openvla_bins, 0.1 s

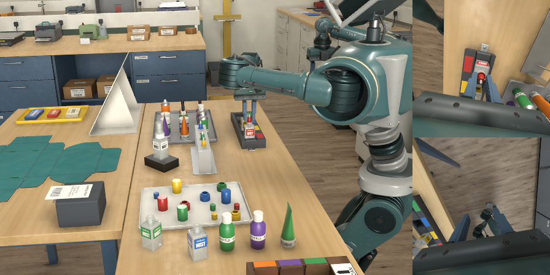R 469 -248 1890, 2 93 36, 100 -5 6, 52. L 158 -74 1689, 3 93 36, -100 5 -4, 19. Base. Camera 650, -2 -93 -36

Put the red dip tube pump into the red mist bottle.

128 128 128 128 128 128 121 128 128 128 128 128 128 61 128 128 128
